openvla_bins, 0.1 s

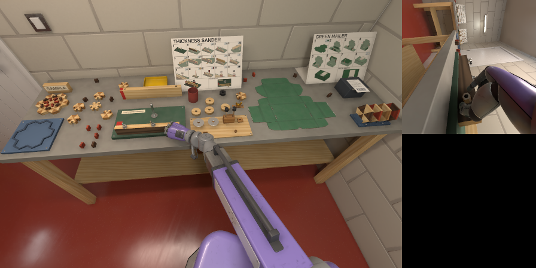R -152 -15 936, -34 -22 91, -90 -19 -39, 15, tips 15 24 122, 15 71 123, 6 36 87, -9 31 78, -18 32 70. Base. Camera 780, 0 -60 -80

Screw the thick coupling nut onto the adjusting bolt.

128 128 128 126 106 145 39 128 128 128 128 128 128 128 128 128 128 128 128 128 128 128 128 128 128
